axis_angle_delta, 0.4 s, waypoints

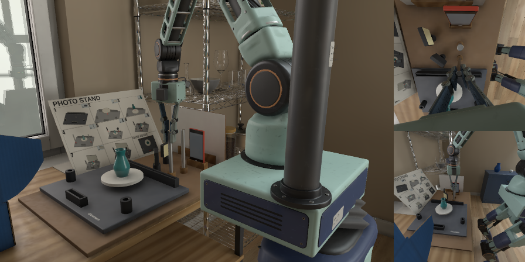R 481 -121 901, 1 0 -100, -96 -27 -1, 13. Base. Camera -255 569 1189, 64 -72 -26, -75 -66 -1

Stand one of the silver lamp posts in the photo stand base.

position: -0.2 0.3 4.3; rotation: -0.38 -0.87 0.33 0.1; gripper: 0.0
